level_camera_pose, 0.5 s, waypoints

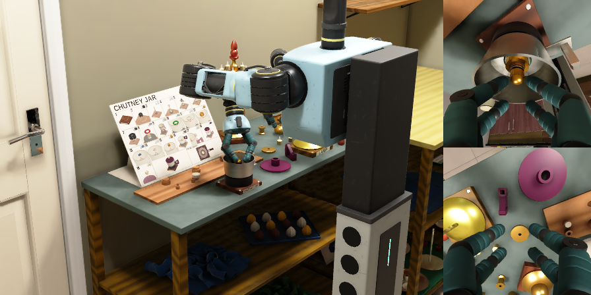R 191 758 2196, 0 100 0, -91 0 -41, 30, tips 18 -23 131, 19 23 131, -19 23 131, -19 -23 132. L 52 785 1929, 11 87 -48, 97 1 23, 23, tips 19 20 131, 19 -19 131, -19 -19 131, -19 20 131. Base. Camera 887, 0 36 93, 100 1 0
R548689799500600500409500459030t500500500i500500500m500500500r500500500 L513696732511587452597501523023t500500500i500500500m500500500r500500500 B500500500

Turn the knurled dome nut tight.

L515696736549587502496500600022i500501499r500499500
